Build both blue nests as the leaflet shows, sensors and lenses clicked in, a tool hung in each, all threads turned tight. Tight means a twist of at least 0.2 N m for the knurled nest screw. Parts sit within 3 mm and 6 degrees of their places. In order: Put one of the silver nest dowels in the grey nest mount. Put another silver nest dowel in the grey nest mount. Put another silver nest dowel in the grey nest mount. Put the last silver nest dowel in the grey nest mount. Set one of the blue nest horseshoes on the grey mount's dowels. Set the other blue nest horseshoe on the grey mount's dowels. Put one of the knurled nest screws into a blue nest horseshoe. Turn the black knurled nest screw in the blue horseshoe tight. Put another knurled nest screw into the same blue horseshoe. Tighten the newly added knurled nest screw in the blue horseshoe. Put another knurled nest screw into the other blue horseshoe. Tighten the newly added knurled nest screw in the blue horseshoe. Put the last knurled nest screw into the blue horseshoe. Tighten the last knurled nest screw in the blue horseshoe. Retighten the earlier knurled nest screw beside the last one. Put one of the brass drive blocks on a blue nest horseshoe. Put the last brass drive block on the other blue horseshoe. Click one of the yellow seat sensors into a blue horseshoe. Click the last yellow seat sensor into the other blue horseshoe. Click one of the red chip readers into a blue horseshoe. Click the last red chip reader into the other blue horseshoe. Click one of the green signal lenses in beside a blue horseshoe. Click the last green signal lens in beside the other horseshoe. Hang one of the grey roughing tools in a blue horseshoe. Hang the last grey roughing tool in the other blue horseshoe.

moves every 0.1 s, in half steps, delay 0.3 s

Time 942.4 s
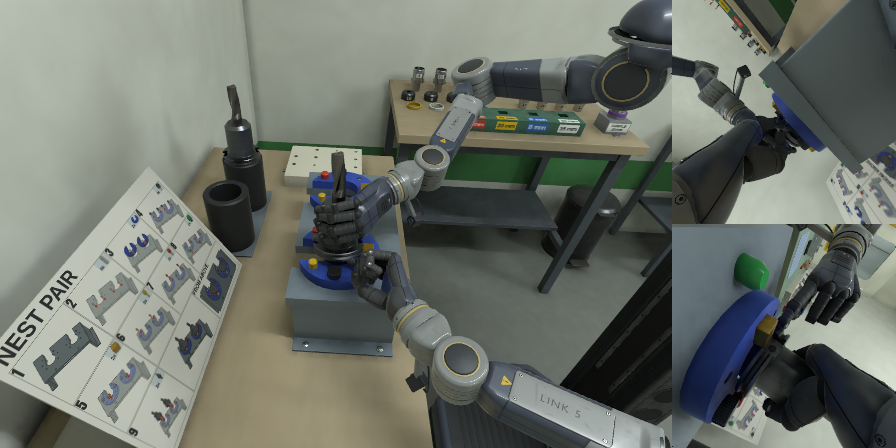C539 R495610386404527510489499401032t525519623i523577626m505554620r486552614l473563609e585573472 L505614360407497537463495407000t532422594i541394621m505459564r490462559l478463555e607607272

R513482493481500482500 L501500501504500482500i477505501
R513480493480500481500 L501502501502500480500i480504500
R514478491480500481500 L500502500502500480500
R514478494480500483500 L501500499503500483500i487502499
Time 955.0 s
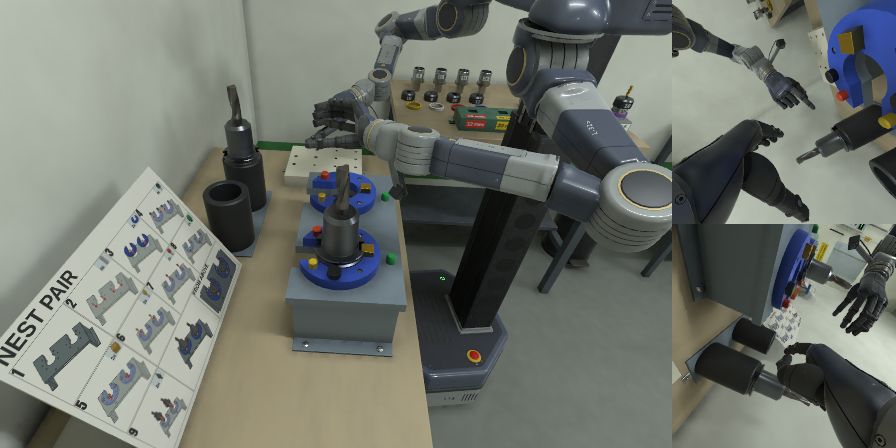C539 R484609487405530500499498400000t533580595i529615620m505540567r490537564l477536562e549572587 L494585430405518526473500404096t515512623i521394624m504394625r488394622l472399604e598569349

R500490503504494501500t500499500 L488500521503492503500r500504500
R490482507507488501500t499500500 L472500543506486506500t500493501i500506500m500506500r500504500
R478474512511480503500 L456500563509478508500i500505500m500505500r500504500
R454472522511476503500 L445500577510472507500r500504500
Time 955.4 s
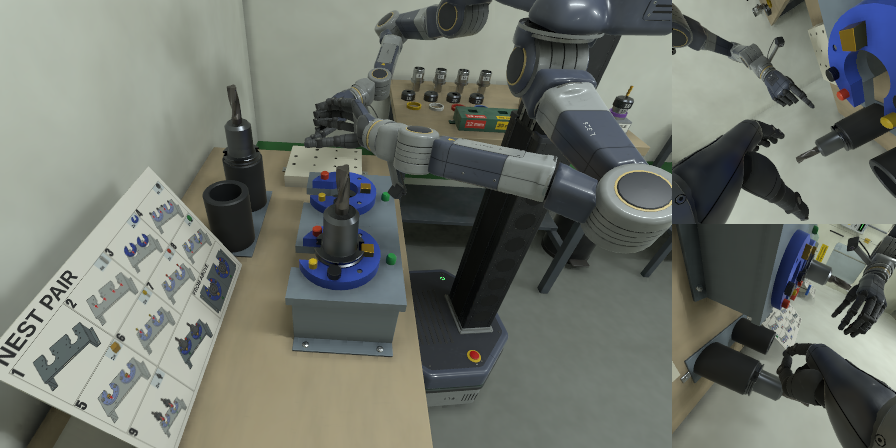C539 R484608487404529499501499400000t533578595i529610621m505541564r490538559l478537555e548571587 L493585431405517524475501403096t515510624i521398625m504398625r488397622l472402606e598570349

R431476534510474501500 L439500586510470504500r500503500l500499499
R417484540507476501500 L437498589509470503500r500502500
R413490541503478503500 L438498590507470498500l500497499
R413496541496478504500 L439500589504472496500l500499500
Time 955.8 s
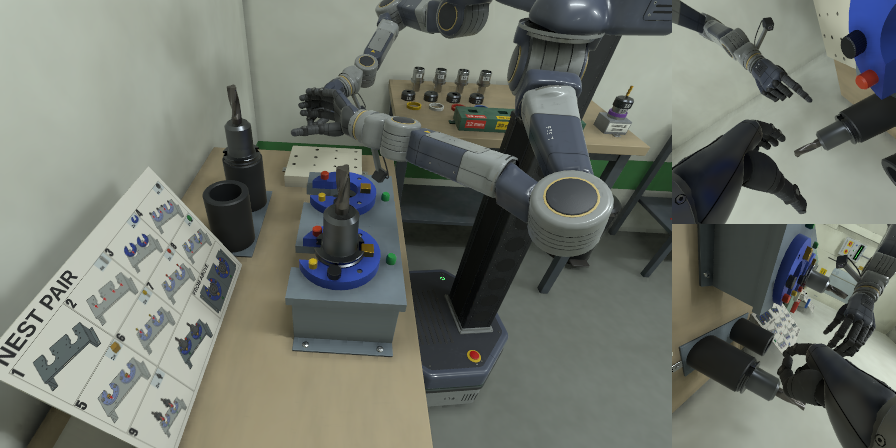C539 R474602491405528485518508402000t533578595i529610621m505541563r490538559l478537555e548558590 L480585447401511505495508400085t515504625i521404625m504403625r488402622l472402606e572575353

R413500541492478506500 L438502587503474494500t500500499l500502501
R417508537487476507500 L438506585500470489500t500499500
R423516531483476509500 L441514582497464483500e403492638
R442532517486484506500 L453528555494464480500e431490620
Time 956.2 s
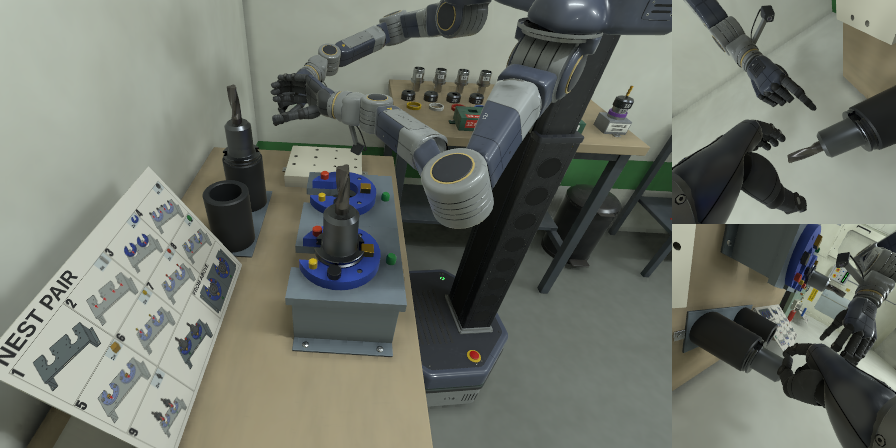C539 R456601498408526471532507406000t533578595i529610621m505540563r490538559l478537555e551569589 L467586463402513487514511402085t515504624i521404625m504404625r488403622l472400605e548576367

R465548502494492503500 L465540522491468480500l500501501
R483554489499498501500 L463536492493480487500
R494554483 L453526474l500500501
R498544484 L444518466l500499500
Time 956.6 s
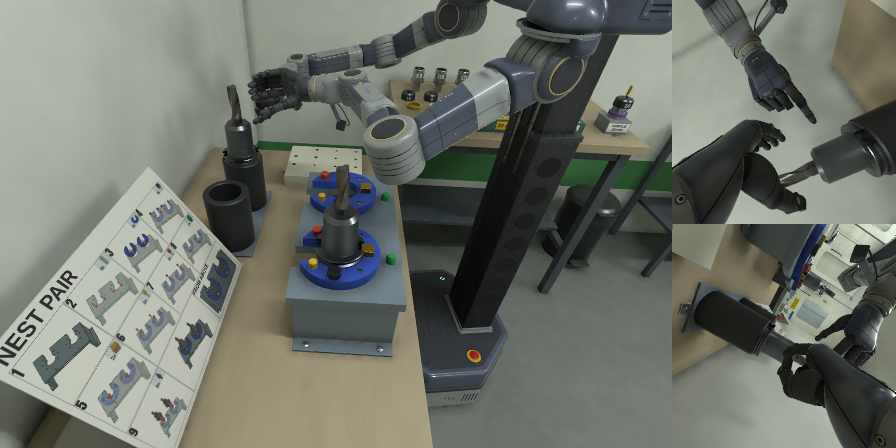C539 R440608504413518455546500411000t533578595i529610621m505540563r490538559l478537555e543586575 L454593477413526459543502410084t515503624i521404625m504404625r488403622l472403606e526575398

R500532489 L441516466
R501518493 L447524471e500494494
L456538477e501504501
L473550485
